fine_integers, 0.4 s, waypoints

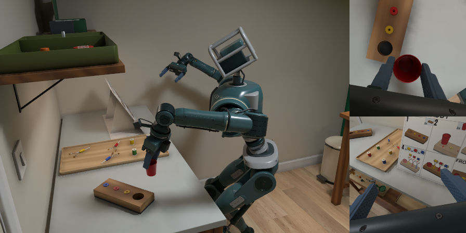R 447 -269 1108, 43 80 -42, 90 -41 16, 110. L 313 568 1000, 34 -9 -93, -26 -97 0, 45. Base. Camera -3 1464 1536, 22 -91 -36, -97 -22 -4
44664,-26904,110848,-18746,-13526,-13347,11000,31294,56802,100049,30203,-4034,5554,4469,0,0,0

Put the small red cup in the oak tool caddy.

44679,-26885,110848,-18753,-13529,-13344,11000,29532,63269,97360,30255,-4023,5515,3516,2,-13,-1
